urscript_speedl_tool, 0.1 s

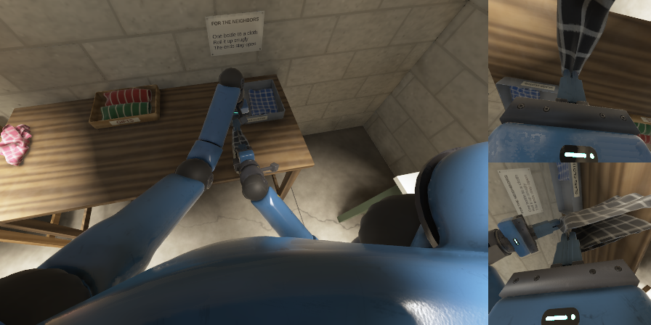R -7 615 399, -17 44 88, 12 90 -42, 3. L -31 626 513, 4 100 1, -98 4 -19, 2. Base. Camera 836, 0 88 48, 100 0 0

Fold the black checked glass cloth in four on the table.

speedl(in_tool([0.000, 0.000, 0.000, 0.00, 0.00, 0.00]), a=5) # right
rq_move(253) # right
speedl(in_tool([0.000, 0.000, 0.000, 0.00, 0.00, 0.00]), a=5) # left
rq_move(255) # left
set_base([0.000, 0.000, 0.00])
